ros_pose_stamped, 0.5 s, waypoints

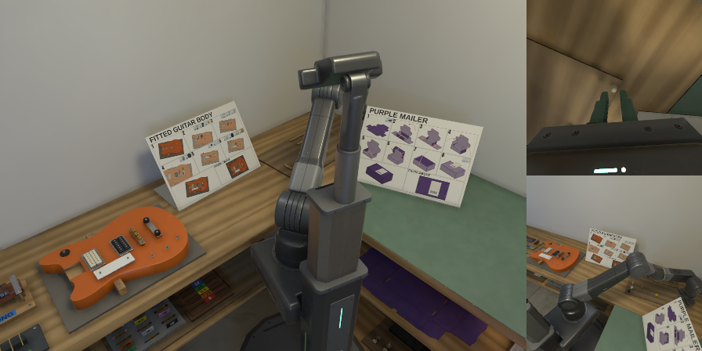R 522 -539 919, 0 0 -100, -66 -75 0, 19. Base. Camera -783 451 1869, 75 -31 -59, -40 -91 -4
pose: {position: {x: 0.5215, y: -0.5394, z: 0.9193}, orientation: {x: 0.936, y: -0.352, z: -0.001, w: 0.000}}
gripper: {position: 0.0188}
base: {forward: 0.0000, left: 0.0000, turn_left: 0.000}

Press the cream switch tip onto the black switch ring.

pose: {position: {x: 0.5215, y: -0.5394, z: 0.8853}, orientation: {x: 0.933, y: -0.360, z: 0.000, w: 0.001}}
base: {forward: -0.0004, left: 0.0002, turn_left: 0.000}
